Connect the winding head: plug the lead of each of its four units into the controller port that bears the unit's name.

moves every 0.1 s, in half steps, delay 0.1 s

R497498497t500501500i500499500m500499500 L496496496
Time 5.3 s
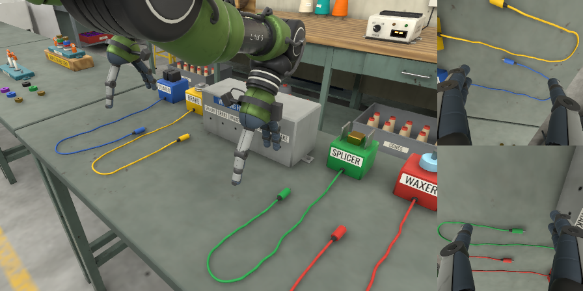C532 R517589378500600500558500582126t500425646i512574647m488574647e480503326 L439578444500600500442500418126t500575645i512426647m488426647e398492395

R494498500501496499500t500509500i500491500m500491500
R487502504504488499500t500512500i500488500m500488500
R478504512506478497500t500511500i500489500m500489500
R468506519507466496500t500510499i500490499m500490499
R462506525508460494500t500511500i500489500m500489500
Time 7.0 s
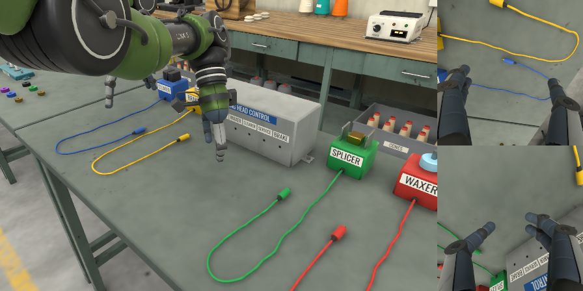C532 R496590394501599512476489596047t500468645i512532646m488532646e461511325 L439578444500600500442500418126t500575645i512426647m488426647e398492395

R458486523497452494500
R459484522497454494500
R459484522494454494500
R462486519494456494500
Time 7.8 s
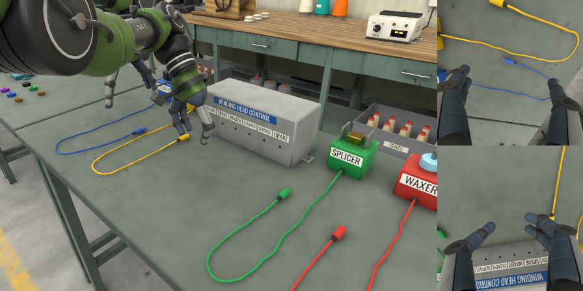C532 R483586401502600507431496572049t500466645i512532646m488532646e452512327 L439578444500600500442500418126t500575645i512426647m488426647e398492395

hold
hold
hold
hold
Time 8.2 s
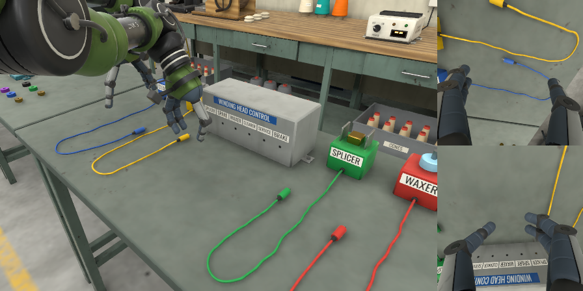C532 R481585402503600506425498566049t500466645i512532646m488532646e451512327 L439578444500600500442500418126t500575645i512426647m488426647e398492395

hold
hold
R500498494
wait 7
R501496496
R504496490 B501501502
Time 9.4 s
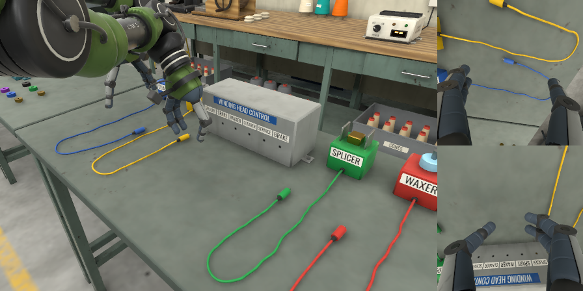C532 R481585402503600506425498566049t500466645i512532646m488532646e451512326 L439578444500600500442500418126t500575645i512426647m488426647e398492395

R507498482500502500500 B503502505
R511500474500504500500 B505503507
R514500469500506500500 B507504509
R518500459500506500500 B508505511
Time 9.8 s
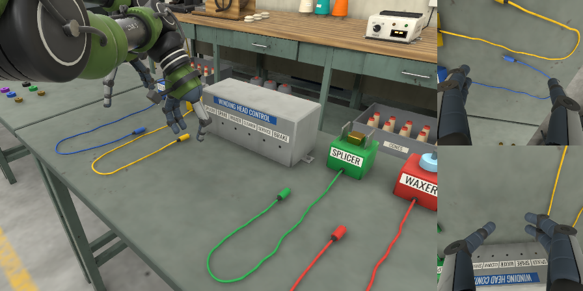C532 R481585402503600506425498566049t500466645i512532646m488532646e451513326 L437578446500600500443500418126t500575645i512426647m488426647e397492396

R521498451500506500500 B510505513
R525498442500506500500 B511506515
R528498437500508500500 B512507517
R529500432500510500500 B512508518
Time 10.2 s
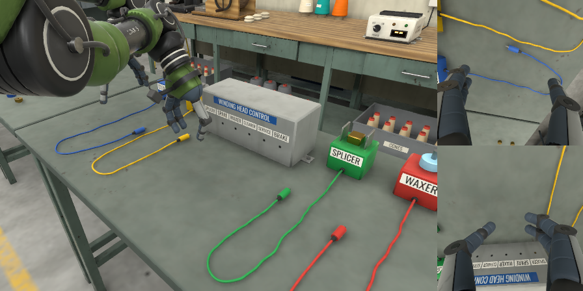C532 R481585403503600506425498566049t500466645i512532646m488532646e451518326 L432578453500600500446500416126t500575645i512426647m488426647e394492401

R532498428499510499500 B513508519
R533498426499510499500 B513508520
R536498422499510498500 B514508520
R536500421500510500500 B514509521
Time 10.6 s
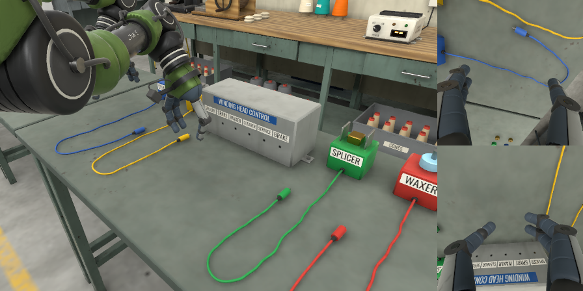C532 R481585403503600506425498566049t500466645i512532646m488532646e450522326 L423578461500600500451500413126t500575645i512426647m488426647e388492408

R535500420500510500500 B515509521
R535500422500510500500 B514509520
R534498422500510500500 B514508519
R534498425500510500500 B513508519
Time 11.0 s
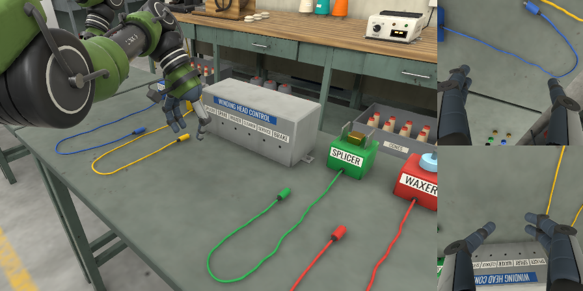C532 R481585403503600506425498566049t500466645i512532646m488532646e449526326 L413578470500600500456500410126t500575645i512426647m488426647e381492415

R530498429500510500500 B513507518
R529500436499510498500 B511507517
R526500442499508498500 B510506515
R522500447499506498500 B509506513
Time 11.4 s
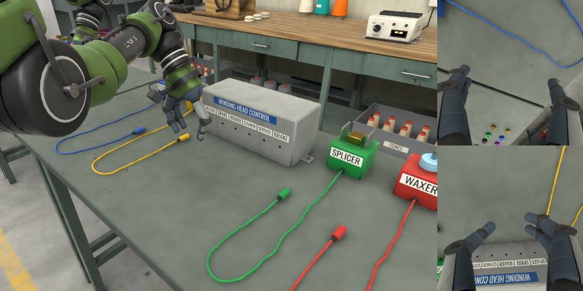C532 R481585403503600506425498566049t500466645i512532646m488532646e447528326 L403578477500600500461500408126t500575645i512426647m488426647e375492421

R520498454500506500500 B508505511
R517498463 B506504509
R513498471500504500500 B505502507
R508498479 B503501504
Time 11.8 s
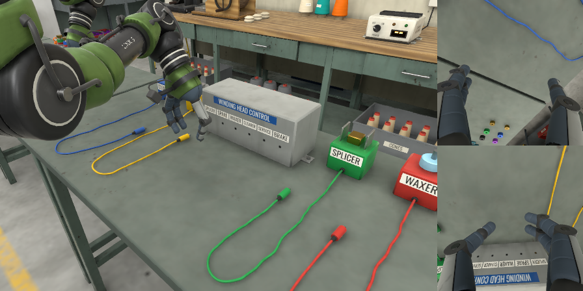C532 R481585402503600506425498567049t500466645i512532646m488532646e445529326 L397578482500600500464500407126t500575645i512426647m488426647e370492424

hold
hold
hold
R501500497
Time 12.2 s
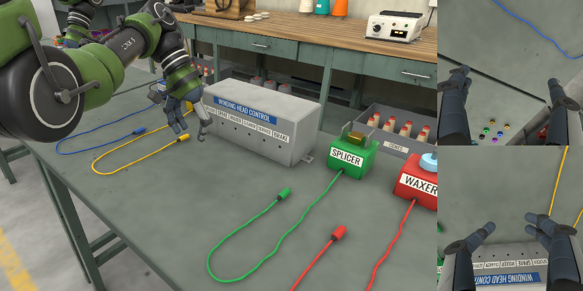C532 R482585402503600506425498567049t500466645i512532646m488532646e445530326 L396578483500600500465500406126t500575645i512426647m488426647e370492425

L498498497
hold
hold
hold
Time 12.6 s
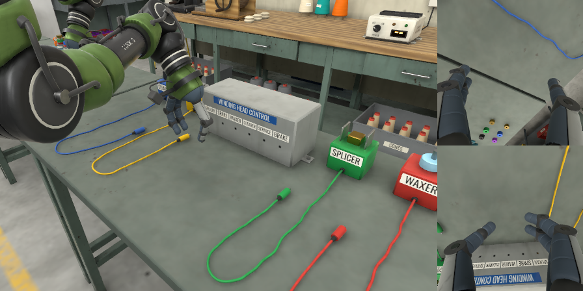C532 R482585401503600506425498567049t500466645i512532646m488532646e445530326 L396578483500600500465500406126t500575645i512426647m488426647e370492425

hold
hold
R492500519
R484504543
R471510576
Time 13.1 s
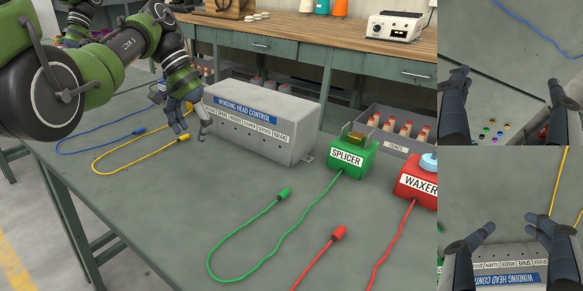C532 R481585403503600506426498567049t500466645i512532646m488532646e445530326 L396578483500600500465500406126t500575645i512426647m488426647e370492425

R461518598
R457532607
R460542604
R468542582
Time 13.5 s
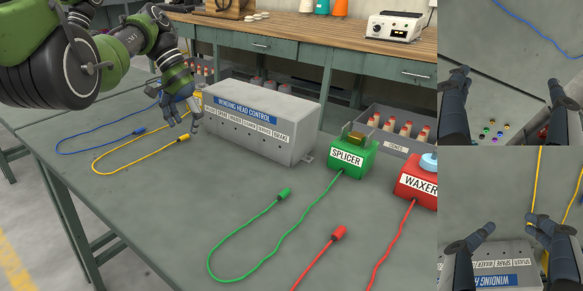C532 R475589419503600505425499567049t500466645i512532646m488532646e446527340 L396578483500600500465500406126t500575645i512426647m488426647e370492425

R477536558
R486522532
hold
hold
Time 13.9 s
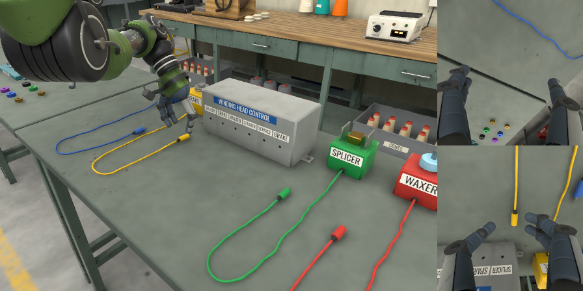C532 R472595429503600505426499567049t500466645i512532646m488532646e447523352 L396578483500600500465500406126t500575645i512426647m488426647e370492425

hold
hold
hold
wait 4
R499514505t500504500i500495500m500495500
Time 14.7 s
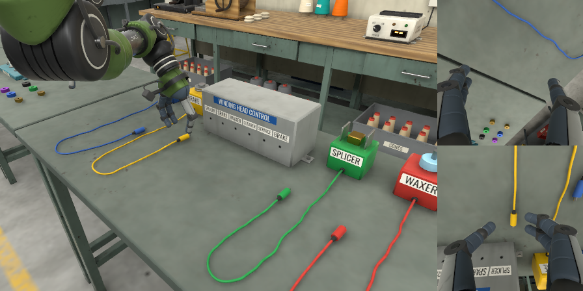C532 R472595429503600506425498567049t500466645i512532646m488532646e447523353 L396578483500600500465500406126t500575645i512426647m488426647e370492425

R498528513
R499544517t500504500
R498550513t500504500i500495500m500495500
R500546507t500504500i500495500m500495500
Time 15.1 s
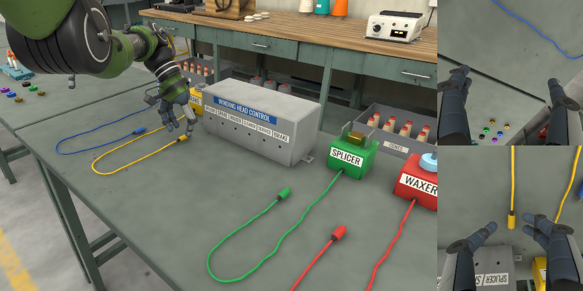C532 R472600431503600506425498567041t500470645i512528646m488528646e447521356 L396578483500600500465500406126t500575645i512426647m488426647e370492425

R498536501t500504500
R499520498t500504500i500495500m500495500
Rt500504500i500496500m500496500
Rt500504500i500496500m500496500
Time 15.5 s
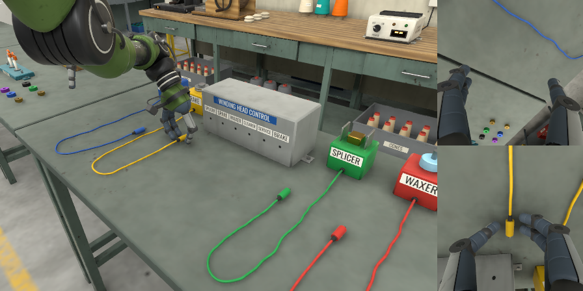C532 R471606432503600506425498567031t500475645i512523646m488523646e447520360 L396578483500600500465500406126t500575645i512426647m488426647e370492425

Rt500504500i500496500m500496500
Rt500504500i500496500m500496500
Rt500504500i500496500m500496500
Rt500504500i500496500m500496500
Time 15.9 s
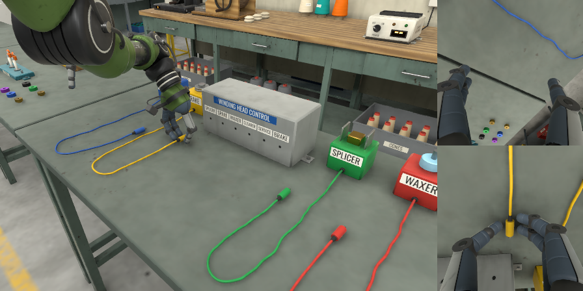C532 R471606432503600506425498567023t500479645i512519646m488518646e447519360 L396578483500600500465500406126t500575645i512426647m488426647e370492425

R501500497t500504500i500496500m500496500
Rt500504500i500496500m500496500
Rt500504500i500496500m500496500
Rt500504500i500496500m500496500
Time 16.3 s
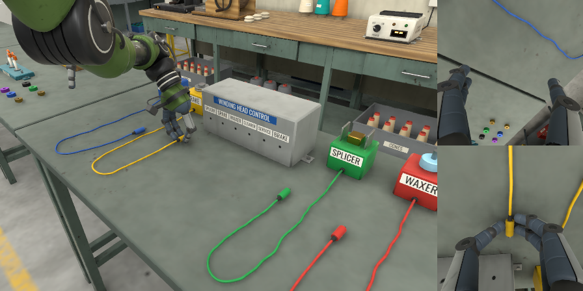C532 R471606432503600506425498567014t500483645i512515646m488514646e447519360 L396578483500600500465500406126t500575645i512426647m488426647e370492425

Ri500496500m500495500
Rt500499500i500496500m500501500
Rt500504499i500498499m500497499
Rt500513494i500491496m500490495
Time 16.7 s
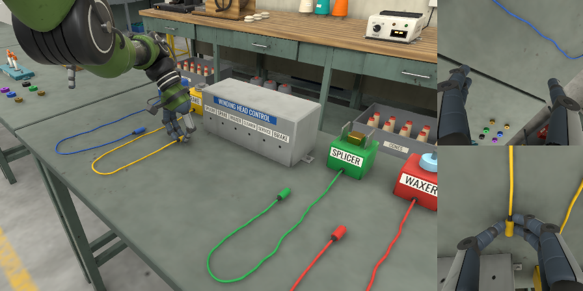C532 R471606432503600506425498567011t500484645i512512647m488512647e447519360 L396578483500600500465500406126t500575645i512426647m488426647e370492425

Rt500522489i500485493m500483492
Rt500523488i500483492m500481491
Ri500483492
hold
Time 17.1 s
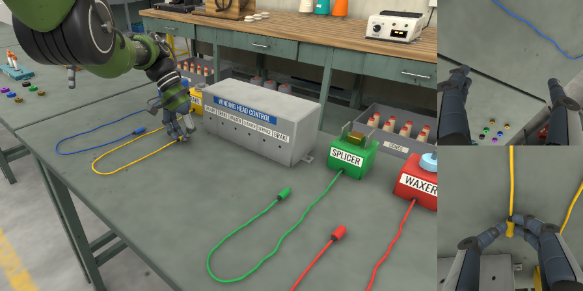C532 R472606432503600506425498567006t500488643i512511646m488511646e447519360 L396578483500600500465500406126t500575645i512426647m488426647e370492425

hold
R505480492
R514458485
R539444465500498500500
R564444443
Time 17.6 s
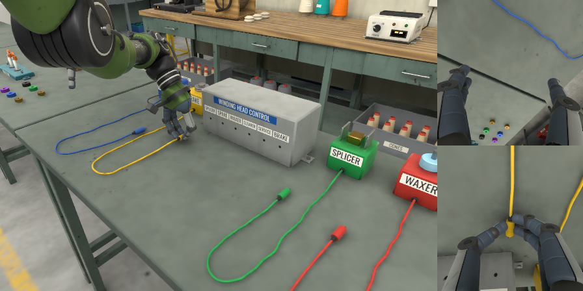C532 R472604431503600506425498567006t500488643i512511646m488511646e447520358 L396578483500600500465500406126t500575645i512426647m488426647e370492425

R585458421500494500500
R596470412500492500500
R601480404498488501500
R601486404498488501500
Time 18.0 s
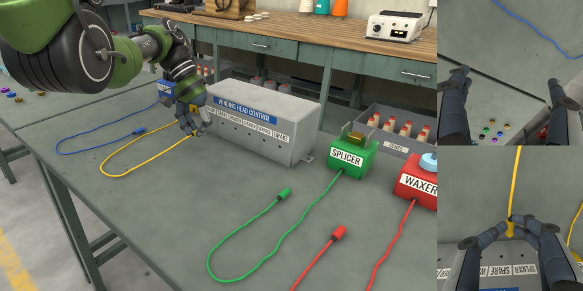C532 R485596420502600506424498565006t500488643i512511646m488511646e449525345 L396578483500600500465500406126t500575645i512426647m488426647e370492425

R601490404499488498500
R602494406499488498500
R604496409
R606498416499494498500
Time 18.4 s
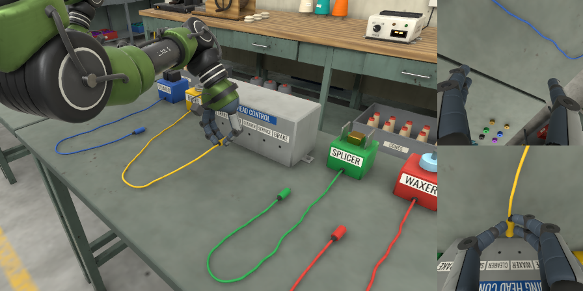C532 R502595405501600506419498559006t500488643i512511646m488511646e450528334 L396578483500600500465500406126t500575645i512426647m488426647e370492425

R601502432
R592504452
R574504479
R554502500
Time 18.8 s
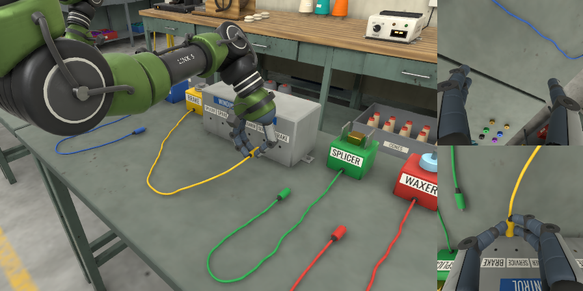C532 R519595393501600505418498557006t500488643i512511646m488511646e453528330 L396578483500600500465500406126t500575645i512426647m488426647e370492425

R530502508
hold
hold
hold
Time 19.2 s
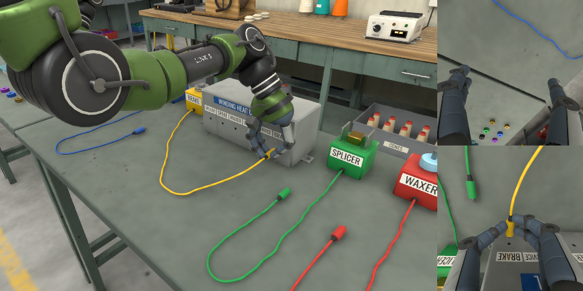C532 R526596393501600505418498557006t500488643i512511646m488511646e456527334 L396578483500600500465500406126t500575645i512426647m488426647e370492425

hold
hold
hold
R497498502
hold
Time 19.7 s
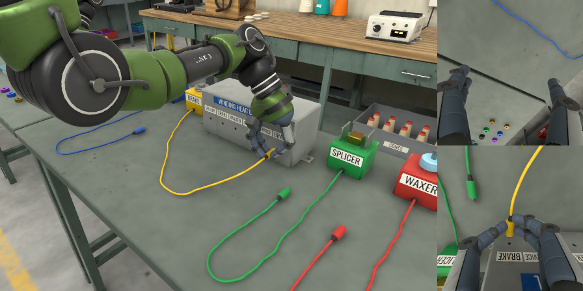C532 R526596393502600505418498557006t500488643i512511646m488511646e456527334 L396578483500600500465500406126t500575645i512426647m488426647e370492425

hold
hold
hold
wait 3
R503498501499500503500
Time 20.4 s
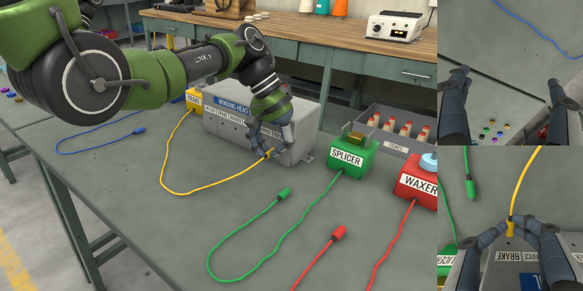C532 R526596394502600505418498557006t500488643i512511646m488511646e456527334 L396578483500600500465500406126t500575645i512426647m488426647e370492425

R509498504
R511498507
R510498508
R510498508
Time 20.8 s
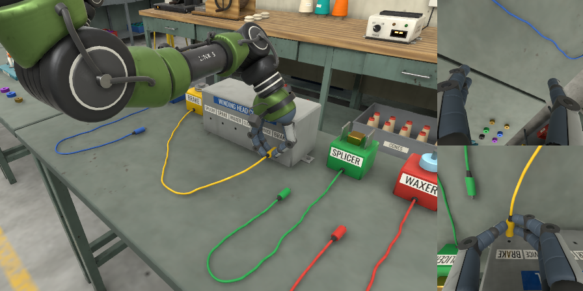C532 R527596395500600505418498557006t500488643i512511646m488511646e458527335 L396578483500600500465500406126t500575645i512426647m488426647e370492425

R510498508
R512498512
R515498517
R520498521
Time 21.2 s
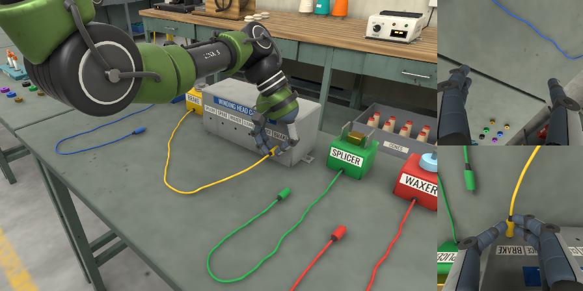C532 R529596396500600505418498557006t500488643i512511646m488511646e460526337 L396578483500600500465500406126t500575645i512426647m488426647e370492425

R524498525
R523496523
R514498515
R507496508
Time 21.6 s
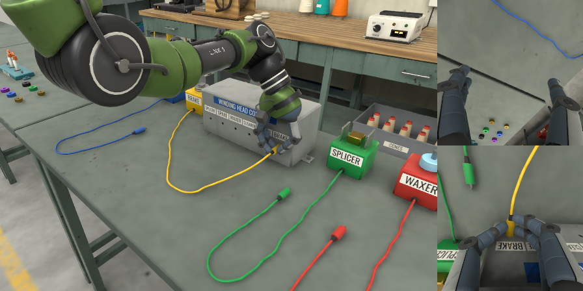C532 R531596398499600504418497557006t500488643i512512646m488512646e462525340 L396578482500600500465500406126t500575645i512426647m488426647e370492425

R500496500
R497496495
R493496492
hold
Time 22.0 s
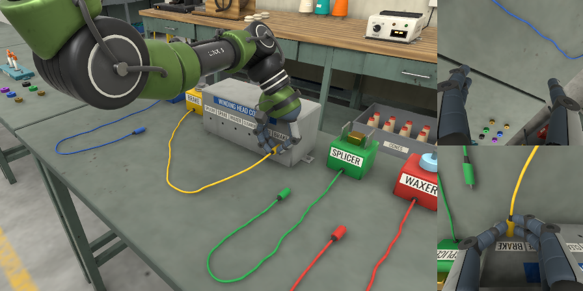C532 R531596398500600505418498557006t500488643i512512646m488511646e462525340 L396578483500600500465500406126t500575645i512426647m488426647e370491425

hold
hold
hold
Rt500517491i500485493m500484492
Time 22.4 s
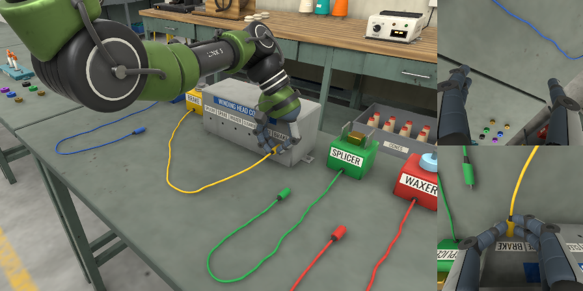C532 R530596398501600505418498557006t500488643i512511646m488511646e461526339 L396578483500600500465500406126t500575645i512426647m488426647e370492425

R495498496t500506497i500495497m500494496
Rt500494501i500506500m500506499
Rt500489502i500510501m500510500
Rt500488502i500511501m500511501
Rt500492502i500507501
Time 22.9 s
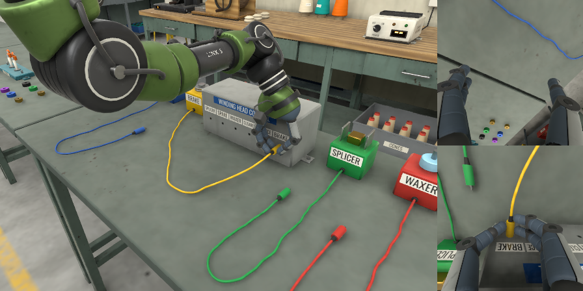C532 R530596397500600505418498557015t500484644i512515646m488515645e460526338 L396578483500600500465500406126t500575645i512426647m488426647e370492425

Rt500497501m500503501
hold
Rt500501500
hold
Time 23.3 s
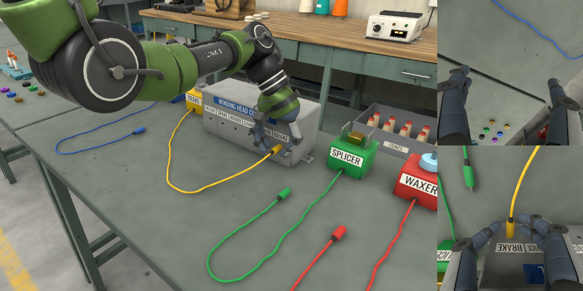C532 R530596397500600505418498557029t500476646i512522647m488523647e460526338 L396578483500600500465500406126t500575645i512426647m488426647e370492425

hold
hold
R498480497t500492500i500508500m500508500
R497462490t500489500i500511500m500511500
R493448469
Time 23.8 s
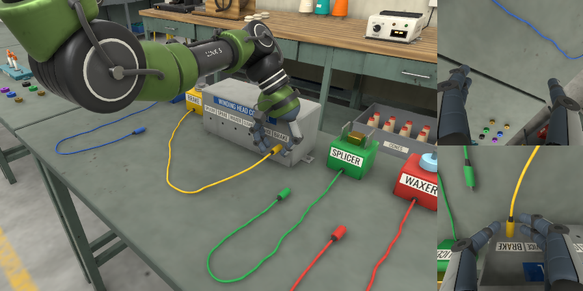C532 R530594397501600505418498557035t500473646i512525647m488525647e460526338 L396578483500600500465500406126t500575645i512426647m488426647e370492425

R488448442500502500500
R491468415502504499500
R495492398501506497500
R500522395501506497500
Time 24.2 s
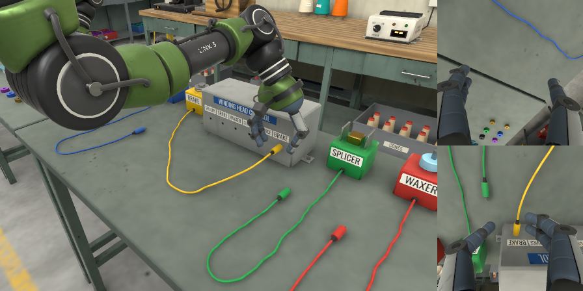C532 R529587388501600506419498558050t500466646i512533647m488533647e456528332 L396578483500600500465500406126t500575645i512426647m488426647e370492425

R502538406501504497500
R502542426
R501536451
R500522472
